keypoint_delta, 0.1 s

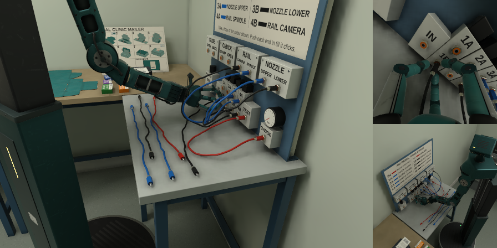R 134 391 992, 90 29 32, 39 -23 -89, 29, tips 0 -22 153, 22 12 153, -19 11 153. Base. Camera 444, 1 46 89, 100 -2 0

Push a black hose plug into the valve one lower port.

R494519501513466495505466502t500500500i497498500m500500500 B500500500
